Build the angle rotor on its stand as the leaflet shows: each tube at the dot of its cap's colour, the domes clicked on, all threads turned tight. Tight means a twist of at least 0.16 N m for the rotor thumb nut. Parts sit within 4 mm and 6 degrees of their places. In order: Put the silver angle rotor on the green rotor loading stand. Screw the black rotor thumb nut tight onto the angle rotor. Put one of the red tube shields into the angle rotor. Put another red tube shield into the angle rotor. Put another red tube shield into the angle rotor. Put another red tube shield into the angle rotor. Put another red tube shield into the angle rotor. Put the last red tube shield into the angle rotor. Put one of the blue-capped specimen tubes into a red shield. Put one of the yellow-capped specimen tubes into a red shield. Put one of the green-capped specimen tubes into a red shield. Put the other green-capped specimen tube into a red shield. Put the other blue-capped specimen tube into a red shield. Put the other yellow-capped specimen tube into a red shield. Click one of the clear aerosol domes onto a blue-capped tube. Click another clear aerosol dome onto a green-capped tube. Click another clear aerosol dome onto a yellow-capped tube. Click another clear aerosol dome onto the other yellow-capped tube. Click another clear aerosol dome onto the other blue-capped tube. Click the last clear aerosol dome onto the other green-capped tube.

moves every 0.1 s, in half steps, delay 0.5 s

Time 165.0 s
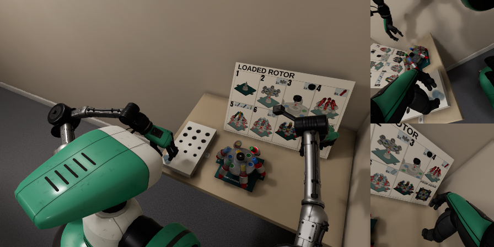C547 R579666363500600499577500564059t515510624i524583626m506584625r490540566l479539559e532629268 L456691382499600499406500533027t515474624i524432626m506432625r490460566l479461559e355659417

L500498500t501487496i499505498m500505498r500500497l500500497
L500484500500498500500t501486496i499506498m500506497r500500497
L507466499497496497500t501486496i499507498m500507497r500500497l501499497
L526448497494494492500r500500497e519480505
L547438494491492489500r500500497l501499498e537474511
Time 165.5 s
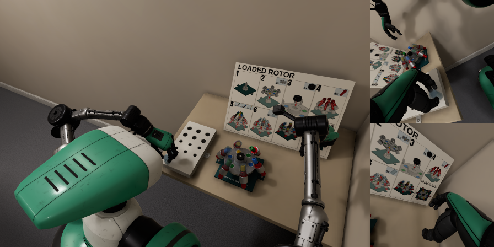C547 R579665363500600499577500564059t515510624i524583626m506584625r490540566l479539559e532629268 L455694382499600499406500533019t515471624i524438626m506436626r490460566l479461559e355660417

L572438492490490488500r500500497l500500498e558474517
L589446491488490486500e572478518
L598452489487490485500r500499497l500500498e575480515
L601460487486488483500e579482510
L603468487486488483500e579488507
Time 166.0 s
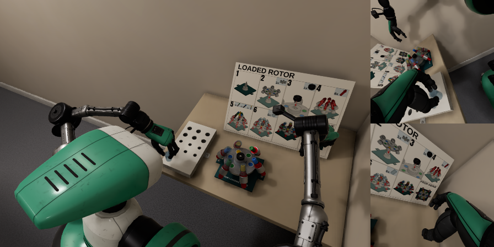C547 R579665363500600499577500564059t515510624i524583626m506584625r490540566l479539559e532629268 L459686382502600496405503530017t515469624i524438625m506437625r490460561l479460555e356658417

L606472487487488485500r500499499l500499499e581488503
L606478487487488485500e580490499
L606482487487488482500e579494494
L607488484487488482500r499499499l500499499e578494490
L607492484487488482500e578500487
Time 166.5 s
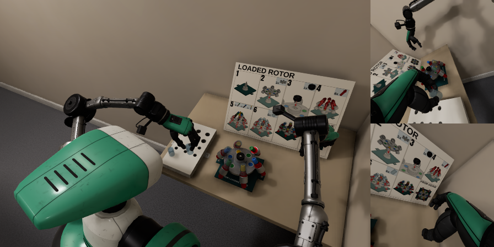C547 R579665363500600499577500564059t515510624i524583626m506584625r490540566l479539559e532629268 L482674379515598487404517520017t515469624i524438625m506437625r490459557l479460552e374652421

L605502483487488485500e577500483
L600512482487488485500
L580520483490490488500
L557526487494492489500
L535526492496494493500
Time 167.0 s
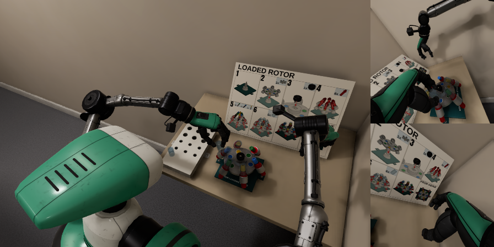C547 R579666363500600499577500564059t515510624i524583626m506584625r490540566l479539559e532629268 L510669375529593479405531508017t515469624i524438625m506437625r490458556l478458551e394650420

L520524493498496494500
L509514495
hold
hold
hold
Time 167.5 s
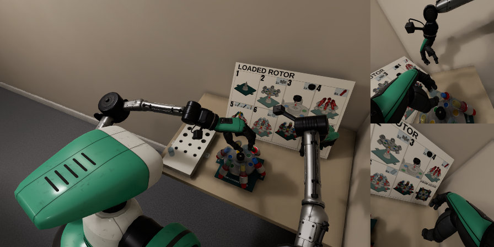C547 R579666363500600499577500564059t515510624i524583626m506584625r490540566l479539559e532629268 L530673371540588474409540498017t515469624i524438625m506437625r490458556l478458551e410651416

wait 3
L502502496
L504506492
L508514491
L509520492
L512526493
L515528490
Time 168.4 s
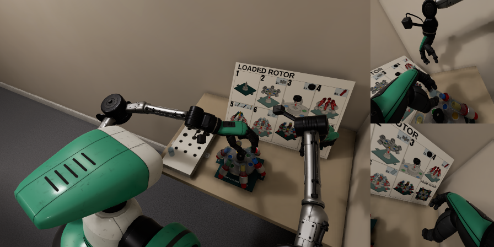C547 R579666363500600499577500564059t515510624i524583626m506584625r490540566l479539559e532629268 L532675370542587473409542496017t515469624i524438625m506437625r490458556l478458551e412653416

L514526491
L509520492e507504496
L505510496
hold
hold
